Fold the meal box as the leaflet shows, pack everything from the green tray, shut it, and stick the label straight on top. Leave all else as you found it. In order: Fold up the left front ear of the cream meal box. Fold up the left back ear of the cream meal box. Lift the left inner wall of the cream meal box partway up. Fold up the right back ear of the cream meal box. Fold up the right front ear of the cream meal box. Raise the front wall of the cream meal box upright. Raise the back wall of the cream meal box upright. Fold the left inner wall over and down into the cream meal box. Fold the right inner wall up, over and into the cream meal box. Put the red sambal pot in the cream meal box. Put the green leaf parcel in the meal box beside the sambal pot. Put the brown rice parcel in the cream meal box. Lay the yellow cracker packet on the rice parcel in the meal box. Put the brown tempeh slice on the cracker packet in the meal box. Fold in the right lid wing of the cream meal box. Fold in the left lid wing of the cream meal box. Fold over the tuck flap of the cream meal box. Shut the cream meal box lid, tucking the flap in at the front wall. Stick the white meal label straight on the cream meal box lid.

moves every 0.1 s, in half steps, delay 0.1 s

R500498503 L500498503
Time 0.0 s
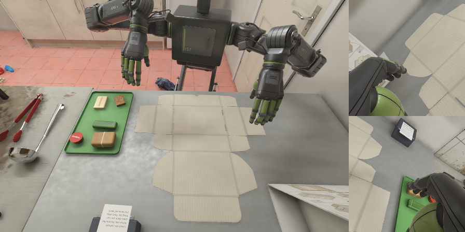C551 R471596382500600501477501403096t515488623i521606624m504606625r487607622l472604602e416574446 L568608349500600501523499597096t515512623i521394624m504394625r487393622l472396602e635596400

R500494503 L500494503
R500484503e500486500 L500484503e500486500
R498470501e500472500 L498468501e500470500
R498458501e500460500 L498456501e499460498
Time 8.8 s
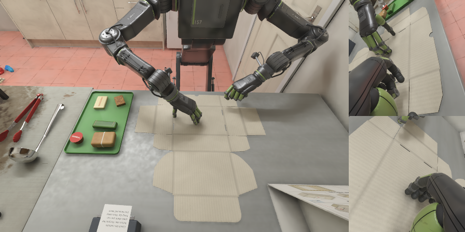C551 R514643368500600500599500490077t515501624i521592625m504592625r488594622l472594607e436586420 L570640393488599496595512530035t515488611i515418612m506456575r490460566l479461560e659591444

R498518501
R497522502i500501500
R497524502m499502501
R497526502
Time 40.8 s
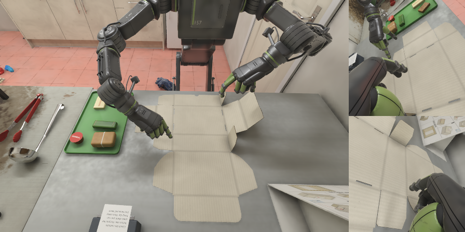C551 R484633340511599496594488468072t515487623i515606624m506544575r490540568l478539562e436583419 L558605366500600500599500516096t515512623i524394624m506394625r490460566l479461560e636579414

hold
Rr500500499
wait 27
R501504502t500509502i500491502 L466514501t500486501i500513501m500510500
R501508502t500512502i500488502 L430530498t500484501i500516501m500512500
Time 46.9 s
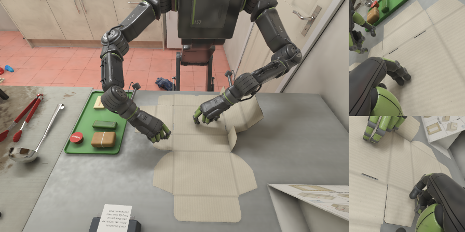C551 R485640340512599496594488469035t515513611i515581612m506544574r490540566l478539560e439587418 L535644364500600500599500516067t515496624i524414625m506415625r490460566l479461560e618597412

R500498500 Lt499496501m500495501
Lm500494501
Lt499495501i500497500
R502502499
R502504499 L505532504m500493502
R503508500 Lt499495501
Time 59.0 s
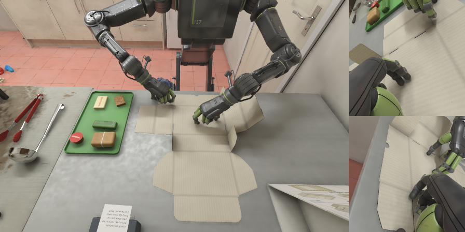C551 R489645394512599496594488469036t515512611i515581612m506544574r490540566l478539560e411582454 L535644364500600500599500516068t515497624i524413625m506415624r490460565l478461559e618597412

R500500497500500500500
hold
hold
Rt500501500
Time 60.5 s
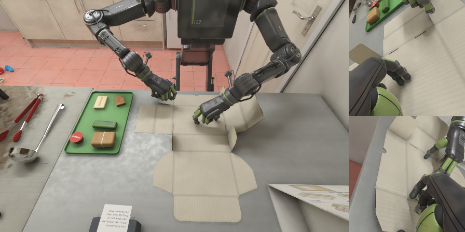C551 R490639394511599496594488469037t514510612i515581612m506544574r490540566l478539560e411580454 L535644364500600500599500516068t515497624i524413625m507416624r490460565l478461559e618597412

R534462499t503505498
R543464500t503505499
R547468499
R553478500t503504500
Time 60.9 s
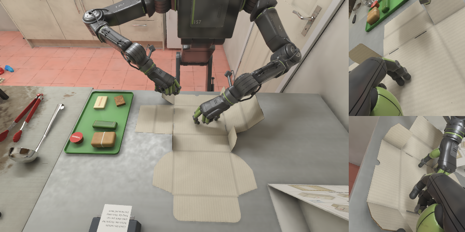C551 R495631394511599496594488469035t515512610i515581612m506544574r490540566l478539560e412580451 L535644364500600500599500516068t515498624i524413625m506416624r490460565l478461559e618597412

R557484499
R557494499500500497500t502501501
R554504499499500496500
R547518499498500491500t501498502
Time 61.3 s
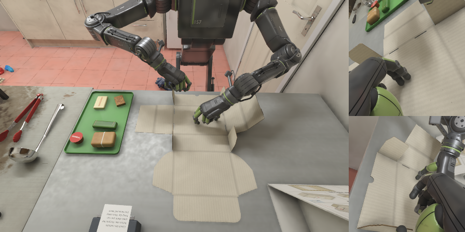C551 R506627394511599496594488469031t516516609i515581612m506544574r490540566l478539560e416582444 L535644364500600500599500516068t515497624i524413625m507415624r490460565l478461559e618597412

R543526497497500490500
R542538498497500490500t499499501e517524487
R544546499496500491500t499499501
R542552498496500488500
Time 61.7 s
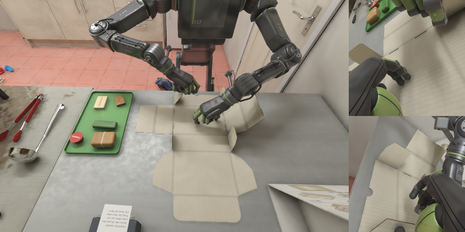C551 R517634393518598494593481469034t517514611i515581612m506544574r490540566l478539560e421589439 L535644364500600500599500516068t515497624i524413625m507415624r490460565l478461559e618597412

R536548500495500486500t498499500
R520530500496500491500
R507510500t499499500
hold
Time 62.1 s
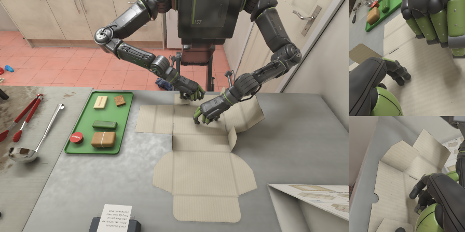C551 R523641394526596491592473470035t515512611i515581612m506544574r490540566l478539560e423594439 L535644364500600500599500516068t515497624i524413625m507415624r490460565l478461559e618597412

hold
R486478498502502506500t501505495i501495495
R469456499505500514500
R454454502505496514500i501496497
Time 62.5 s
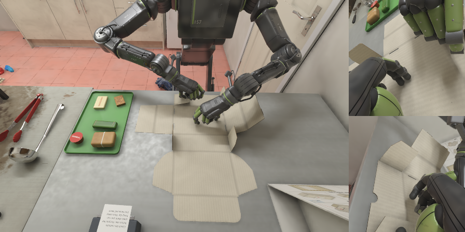C551 R520637394521597493593478469029t516516608i516577608m506544574r490540566l478539560e421591439 L535644364500600500599500516068t515497624i524413625m507415624r490460565l478461559e618597412

R449468509504488512500t501505499i501495500
R448486517504480515500t501505500
R451498522503474520500t500504500i500495500
R455504524505470524500t500503500i500495500
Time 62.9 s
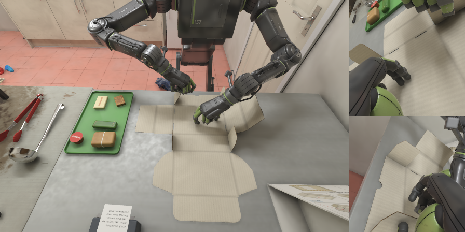C551 R508633397510599497598489482021t517521607i517572608m506544574r490540566l478539560e417584442 L535644364500600500599500516068t515497624i524413625m507415624r490460565l478461559e618597412

R458506524507472522500i501495500
R475504514504482515500i500495500
R492500503t501503500i501495500
Rt501504500i501495500
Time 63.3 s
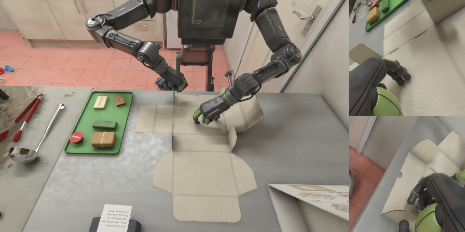C551 R502634401500600500600500496016t517524607i517566608m506543574r490540566l478539560e417582442 L535644364500600500599500516068t515497624i524413625m507415624r490460565l478461559e618597412

Ri501495500
R502500499t500504500i500495500
Rt500504500i500495500
Rt500504500i500495500
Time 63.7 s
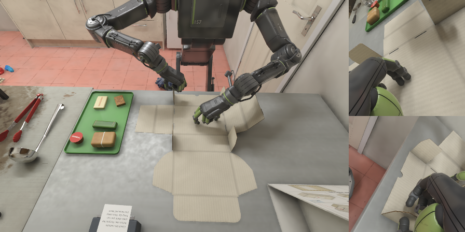C551 R502634401500600500600500496008t517529607i518560608m506543574r490540566l478539560e417582442 L535644364500600500599500516068t515497624i524413625m507415624r490460565l478461559e618597412

Rt500504500i501495500
Rt500504500i501495500
Rt500504500i501495500
Rt500504500i500495500
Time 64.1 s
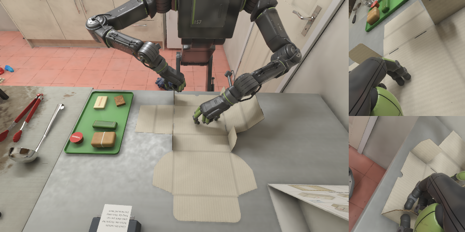C551 R502634401500600500600500496000t517534607i519554608m506543574r490540566l478539560e417582442 L535644364500600500599500516068t515497624i524413625m507415624r490460565l478461559e618597412

Rt500500499i500499499
Rt501504496i501496496m500500498r500500498l501501498
Rt501510494i502491493m500500497r500500497l501500497
Rt502514492i503488492m500500497r500500497l501500497
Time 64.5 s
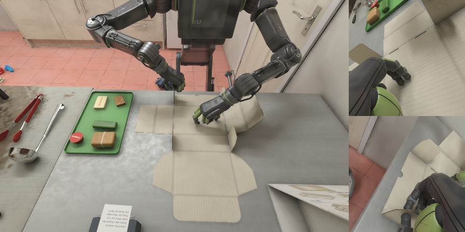C551 R502634401500600500600500496000t518536605i520549605m506544573r490540564l479539558e417582442 L535644364500600500599500516068t515497624i524413625m507416624r490460565l478461559e618597412

Ri502491494m500500497r500500497l501500497
Rt502515492i502489493m500500497r500500497
Rm500500497r500500497l500500497
R502498496m500500497r500500497
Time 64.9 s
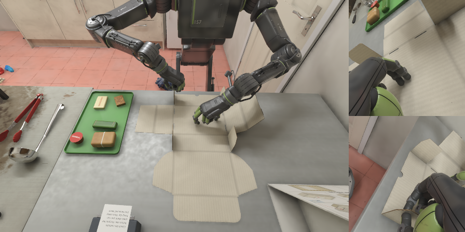C551 R502634401500600500600500496000t518536606i520549606m506545571r490540561l479539556e417582442 L535644364500600500599500516068t515497624i524413625m507415624r490460565l478461559e618597412

R501490479i502489492m500500497l500500498
R501480459m500500497r500501498l500501498
R499482446
R499490440m500500497r499501498
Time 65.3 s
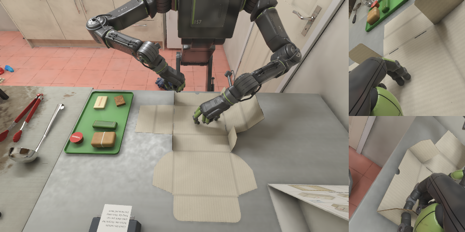C551 R502631395500600500600500496000t518536606i520549606m506545567r491540558l479540553e419582438 L535644364500600500599500516068t515497624i524413625m506415625r490460565l478461559e618597412

R498500438
R497510440m500500497r500501499l500501499e521502471 L505534504
R497520444
R499528446
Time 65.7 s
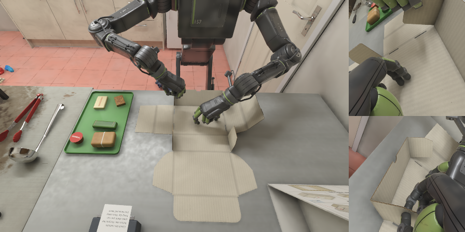C551 R502630383500600500600500496000t518536605i520549606m506545564r490541557l478541552e423583432 L535644364500600500599500516068t515497624i524413625m506415625r490460565l478461559e618597412

R498538451i502488493m500500499r499501499l500501499
R498542458
R499530476
R498516491
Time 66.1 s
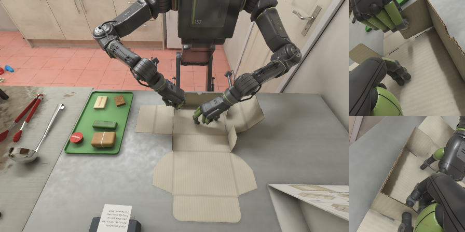C551 R502636375500600500600500496000t517536605i520549607m506545563r490542556l478542551e428586428 L535644364500600500599500516068t515497624i524413625m507416624r490460565l478461559e618597412

L508532504
Ri503487491r500501500
hold
R498508501
R498510501
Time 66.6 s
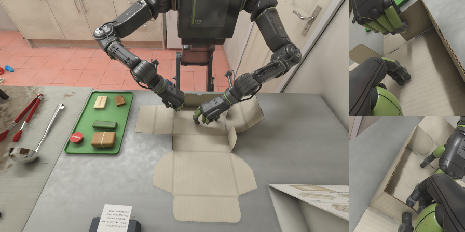C551 R502636374500600500600500496000t517536605i520550607m506545563r490543556l478542551e428586428 L535644364500600500599500516068t515497624i524413625m507415624r490460565l478461559e618597412

R500512503
hold
R501512504
hold
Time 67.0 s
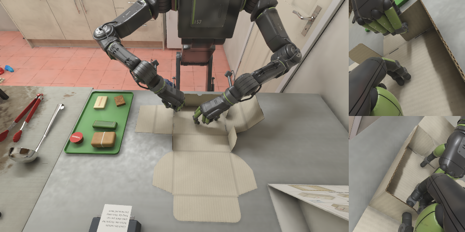C551 R502637374500600500600500495000t517536605i520550607m506545563r490543556l478542551e428586428 L535644364500600500599500516068t515497624i524413625m507415624r490460565l478461559e618597412

hold
hold
R499512506 L508464507500498500500t500489501i499506500m500505500l501500499
L508404514500492500500t501475499i499512500m499511499r500499498l501500498
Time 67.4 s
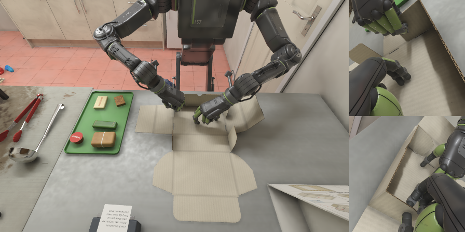C551 R502637374500600500600500495000t517536605i520550607m506545563r490543556l478542551e428586428 L536642365501600501599499517064t515494624i524414625m507415625r490460565l479461559e619596412

R498510504t502514494i503487490 L507386520498472504500t502464494i499518498m499519496r500500497l501500497
L514424532498454504500t503464490i499520497m499520495
L512454529498456504500t499502501i501504500m500502502r499500503l500501503
L505480514500476503500t498513505i501500502m501498504
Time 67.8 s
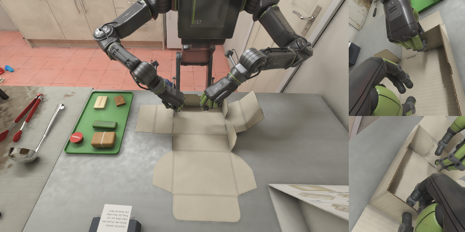C551 R502637374500600500600500495000t517536605i520550607m506545563r490543556l478542551e428586428 L538624370498600499591503542009t517459619i523434623m506435622r490460563l479461557e627591413

R501512504 Lt499508504i500499501m501498502r500500502l500500502
L500500500500500500500t499505502i500499501m500499501r500500501l500500501
Li500501500m500501500
Lm500500501
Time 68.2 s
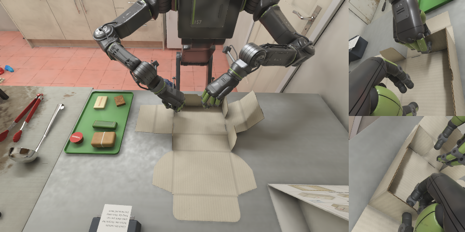C551 R502637374500600500600500495000t517536605i520549606m506545563r490543556l478542551e428586428 L538624370497600499590503544026t515472624i523431625m506431625r490460566l479461560e627591413

L502496503500498500500t500502500i500501500
L502492506498490501500
L503488510498482501500
L503486513498480501500
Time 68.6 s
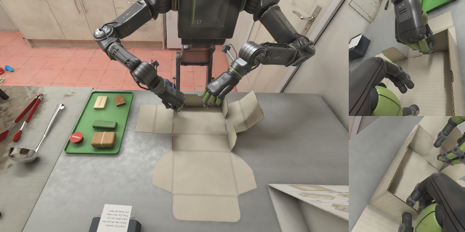C551 R502637374500600500600500495000t517536605i520549606m506545563r490543556l478542551e428586428 L538622371497600498586504550027t515474624i524432625m506432625r490460566l479461560e628591413

L505484516498476501500
L510478523498462504500
L512474529496450505500
L512478531495444504500
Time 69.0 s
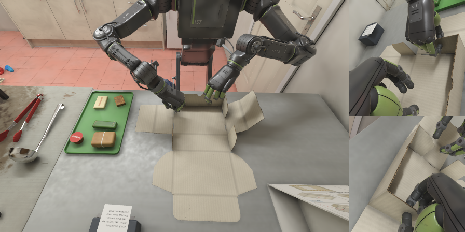C551 R502637374500600500600500495000t517536605i520549606m506545563r490543556l478542551e428586428 L539618375496600495570507571027t515474624i523432625m506432625r490460566l479461560e630591415

R498512504 L507486532497444502500
L504496532497444502500
L504504532497444502500
L506506531498444501500
